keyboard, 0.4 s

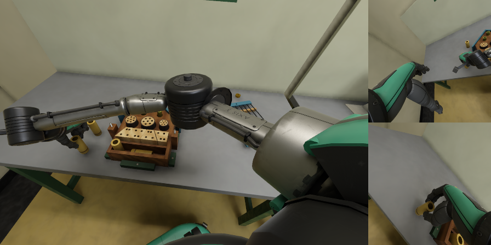R -345 427 289, -2 100 1, -23 -1 97, 23, tips 15 28 124, 24 66 125, 7 66 125, -10 43 56, -22 42 51. L -464 108 90, 0 100 0, 32 0 -95, 96, tips 15 12 123, 21 -106 124, 4 -106 125, -13 -107 122, -28 -104 102. Base. Head -28 43. Camera 505, 3 74 67, 100 -4 0

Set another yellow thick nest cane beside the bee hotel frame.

R> d1 f1 x15
